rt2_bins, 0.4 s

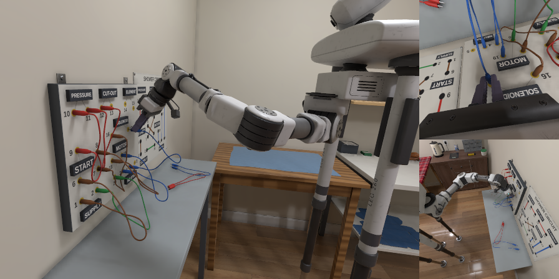R 870 -19 1078, 58 -6 -81, 13 99 1, 11. Base. Camera 616 773 1247, 0 -97 -24, -100 -1 6

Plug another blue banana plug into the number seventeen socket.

0 131 128 128 128 128 128 255 128 128 128
